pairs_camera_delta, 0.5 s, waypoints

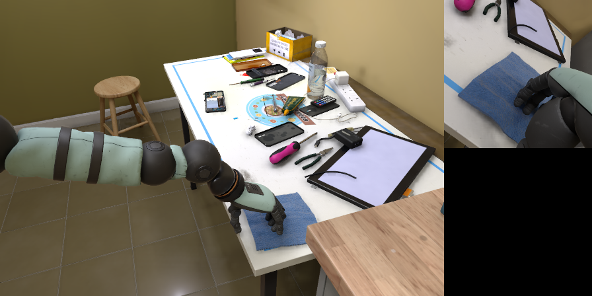R 69 166 756, 3 84 55, 94 -20 26, 60, tips 15 11 124, 24 87 125, 5 85 125, -14 83 122, -36 84 110. Camera 586, -6 -82 -57

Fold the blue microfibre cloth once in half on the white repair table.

position x=-40 y=+6 z=+8 rotation rx=+2.4 ry=+7.4 rz=-3.6 grip=-4 thumb thumb_x=+0 thumb_y=+0 thumb_z=+0 index index_x=+0 index_y=-5 index_z=+0 middle middle_x=+0 middle_y=-3 middle_z=+0 ring ring_x=-1 ring_y=+1 ring_z=+0 little little_x=+0 little_y=+0 little_z=-1
